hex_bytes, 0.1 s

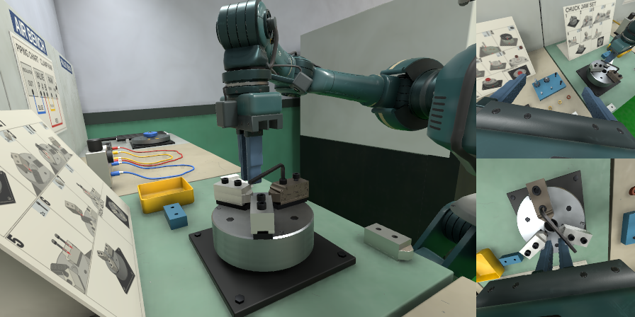R 13 116 370, 0 100 0, 42 0 -91, 12. L 220 -55 74, -79 60 8, 20 13 97, 110. Base. Camera 263, -1 24 97, 100 6 0

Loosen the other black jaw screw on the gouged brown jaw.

88D8A7801802803837E39800800800800800800000800800800
